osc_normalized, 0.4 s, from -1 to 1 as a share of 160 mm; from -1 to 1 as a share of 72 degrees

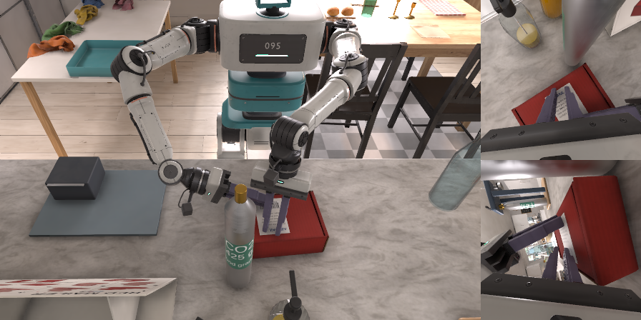R 574 -35 97, 13 95 -28, -35 -22 -91, 14. L 650 -27 90, 25 -8 -97, -33 -94 -1, 21. Base. Camera 1106 -128 776, -71 3 -70, 2 100 2

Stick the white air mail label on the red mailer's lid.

[-0.144, -0.015, 0.000, 0.000, 0.000, 0.000, 0.77, 0.003, -0.003, 0.000, 0.000, 0.000, 0.000, 0.67, 0.000, 0.000, 0.000]
